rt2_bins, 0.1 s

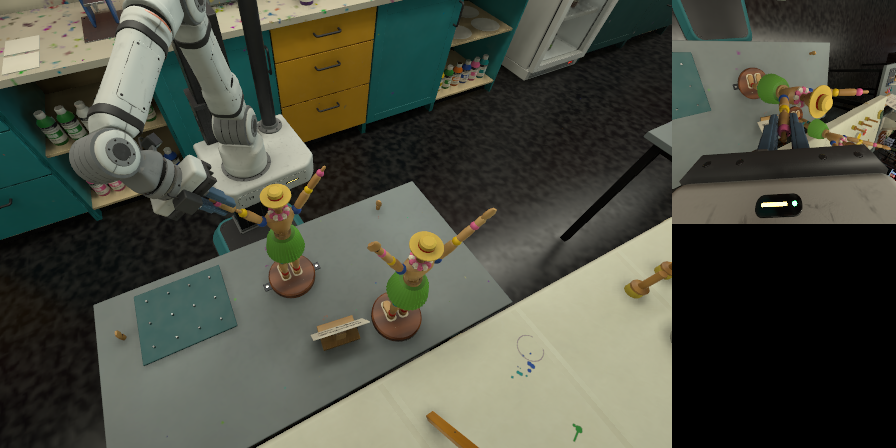R 454 -143 1128, 3 56 -83, 6 83 56, 16. Base. Camera 924 -171 1662, -49 30 -82, 51 86 1

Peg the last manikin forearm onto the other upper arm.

0 128 129 125 128 128 128 255 128 128 128
